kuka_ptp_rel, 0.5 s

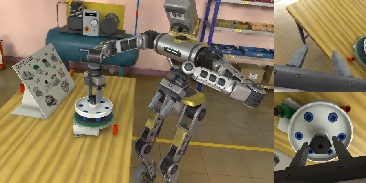R joints 83 11 -72 59 -105 100 -136, 559 -72 167, 0 0 -100, -1 100 0, 58. L joints 68 68 -57 127 -121 78 51, 479 260 241, 67 -6 -74, -9 -100 0, 60. Torso joints 425. Base. Camera 1194 853 761, -63 -64 -44, -74 67 9

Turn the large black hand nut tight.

R: PTP_REL {A1 0.42, A2 -0.30, A3 -0.75, A4 -0.52, A5 0.45, A6 0.00, A7 -5.28}
R: GRIP(50.3)
